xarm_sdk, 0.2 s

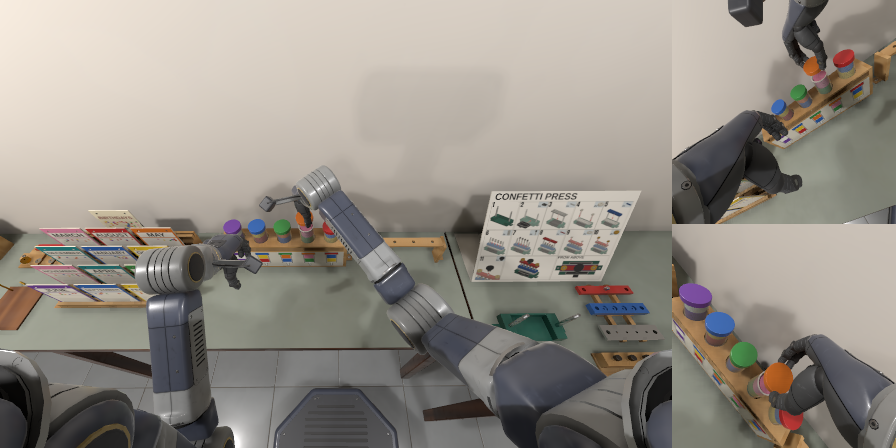R 576 88 1026, 0 0 -100, 94 34 0, 43, tips 15 17 124, 24 75 125, 6 74 125, -10 43 56, -22 42 51. L 403 223 1042, 0 0 -100, -100 -2 0, 65, tips 15 -6 125, 24 -87 126, 7 -87 125, -10 -40 66, -22 -40 59. Base. Head 0 52. Camera 108 1 1589, 61 0 -79, 0 -100 0
right.set_servo_cartesian([575.6, 88.3, 1025.8, 179.9, -0.1, 110.1])
right.set_gripper_position(378)
right.move_thumb(14.7, 17.2, 124.4)
right.move_index(23.5, 75.2, 125.5)
right.move_middle(6.1, 74.4, 125.1)
right.move_ring(-10.1, 43.3, 55.8)
right.move_little(-21.9, 41.9, 51.1)
left.set_servo_cartesian([402.5, 223.1, 1042.5, 179.9, -0.1, -88.8])
left.set_gripper_position(579)
left.move_thumb(14.8, -6.4, 124.6)
left.move_index(23.5, -86.6, 125.6)
left.move_middle(6.6, -87.1, 125.4)
left.move_ring(-9.8, -40.4, 66.1)
left.move_little(-21.5, -39.5, 59.2)
base.move(0.0, 0.0, 0.0)
head.move(0.1, 52.0)

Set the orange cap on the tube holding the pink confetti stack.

right.set_servo_cartesian([575.6, 88.0, 1023.0, 180.4, -0.2, 110.1])
right.set_gripper_position(248)
right.move_thumb(16.0, 31.8, 122.3)
right.move_index(22.5, 67.5, 124.4)
right.move_middle(6.1, 68.3, 123.4)
right.move_ring(-10.3, 43.5, 55.6)
right.move_little(-21.3, 41.0, 51.9)
left.set_servo_cartesian([402.7, 223.4, 1042.3, 179.9, -0.1, -88.8])
left.set_gripper_position(582)
left.move_thumb(14.7, -6.5, 124.7)
left.move_middle(6.7, -87.2, 125.5)
left.move_ring(-9.8, -40.4, 66.3)
left.move_little(-21.3, -39.5, 58.6)
base.move(0.1, 0.0, 0.0)
head.move(0.0, 51.9)
